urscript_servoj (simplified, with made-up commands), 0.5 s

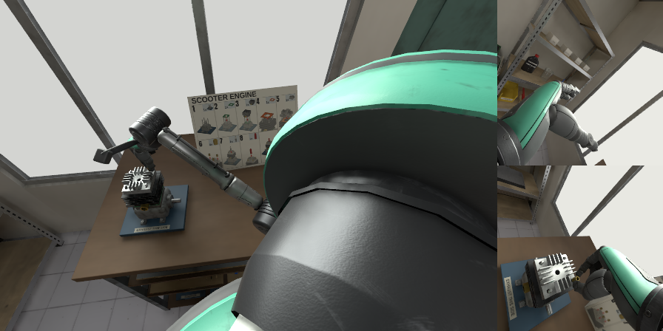R joints 16 13 -7 107 5 -83 15, 522 -223 197, 4 -1 -100, 99 -10 4, 1, tips 13 35 123, 16 58 125, 6 45 63, -10 43 56, -22 42 51. L joints -1 24 51 130 78 -65 54, 402 387 520, 63 -77 -9, -78 -61 -14, 96, tips 15 12 123, 21 -106 124, 4 -106 125, -13 -107 122, -28 -104 102. Torso joints 446. Base. Head -54 48. Camera 47 -65 644, 39 -55 -74, -81 -58 0
right: servoj([0.2814, 0.2182, -0.1257, 1.8685, 0.0869, -1.4505, 0.2668])
right: rq_move(251)
right: set_thumb([0.013, 0.035, 0.123])
right: set_index([0.016, 0.058, 0.125])
right: set_middle([0.006, 0.045, 0.063])
right: set_ring([-0.010, 0.043, 0.056])
right: set_little([-0.022, 0.042, 0.051])
left: servoj([-0.0154, 0.4222, 0.8891, 2.2694, 1.3611, -1.1369, 0.9505])
left: rq_move(0)
left: set_thumb([0.015, 0.012, 0.123])
left: set_index([0.021, -0.106, 0.124])
left: set_middle([0.004, -0.106, 0.125])
left: set_ring([-0.013, -0.107, 0.122])
left: set_little([-0.028, -0.104, 0.102])
set_torso([0.446])
set_base([0.000, 0.000, 0.0000])
set_head([-0.9481, 0.8297])

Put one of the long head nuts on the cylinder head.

right: servoj([0.2959, 0.2176, -0.1257, 1.8775, 0.0895, -1.4734, 0.2662])
right: rq_move(212)
right: set_thumb([0.016, 0.025, 0.124])
right: set_index([0.015, 0.066, 0.125])
right: set_middle([0.006, 0.044, 0.073])
right: set_ring([-0.010, 0.040, 0.066])
right: set_little([-0.021, 0.039, 0.058])
set_base([0.000, 0.000, 0.0002])
